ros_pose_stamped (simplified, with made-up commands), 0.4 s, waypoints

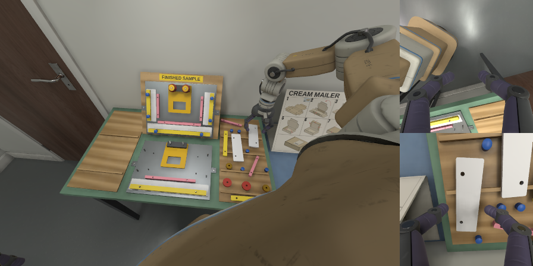R 299 -538 54, -7 6 -100, 73 68 -1, 57, tips 0 -37 146, 0 37 147. L 295 300 150, 0 1 -100, 83 55 0, 37, tips 0 27 146, 0 -27 146. Base. Head -36 52. Camera 77 -45 631, 50 -36 -79, -59 -81 0
right_pose: {position: {x: 0.2986, y: -0.5378, z: 0.0536}, orientation: {x: -0.401, y: -0.915, z: -0.013, w: 0.045}}
right_gripper: {position: 0.0568}
right_thumb: {thumb_x: 0.0000, thumb_y: -0.0366, thumb_z: 0.1458}
right_index: {index_x: 0.0000, index_y: 0.0368, index_z: 0.1465}
left_pose: {position: {x: 0.2953, y: 0.3000, z: 0.1501}, orientation: {x: -0.472, y: -0.882, z: -0.003, w: 0.003}}
left_gripper: {position: 0.0371}
left_thumb: {thumb_x: 0.0000, thumb_y: 0.0270, thumb_z: 0.1461}
left_index: {index_x: 0.0000, index_y: -0.0267, index_z: 0.1463}
base: {forward: 0.0000, left: 0.0000, turn_left: 0.000}
head: {pan: -0.627, tilt: 0.908}

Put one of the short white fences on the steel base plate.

right_pose: {position: {x: 0.3016, y: -0.5370, z: 0.0212}, orientation: {x: -0.401, y: -0.915, z: -0.013, w: 0.041}}
right_gripper: {position: 0.0569}
right_thumb: {thumb_x: 0.0000, thumb_y: -0.0359, thumb_z: 0.1457}
right_index: {index_x: 0.0000, index_y: 0.0370, index_z: 0.1460}
left_pose: {position: {x: 0.2951, y: 0.2998, z: 0.1502}, orientation: {x: -0.472, y: -0.881, z: -0.002, w: 0.002}}
left_gripper: {position: 0.0374}
left_thumb: {thumb_x: 0.0000, thumb_y: 0.0268, thumb_z: 0.1461}
